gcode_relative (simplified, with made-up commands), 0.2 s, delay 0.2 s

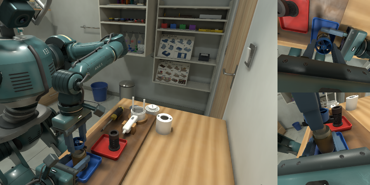R 367 -93 66, -2 98 -21, 100 2 0, 45. L 368 -95 131, 0 -1 -100, 0 -100 1, 44. Base. Camera 691 -402 508, -33 84 -43, 93 37 3

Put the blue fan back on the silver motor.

T1 G91 G1 X0.0 Y0.0 Z0.0 A0.0 B0.0 C0.0 S32.9
T2 G91 G1 X0.2 Y0.6 Z5.8 A0.0 B0.0 C0.0 S31.6
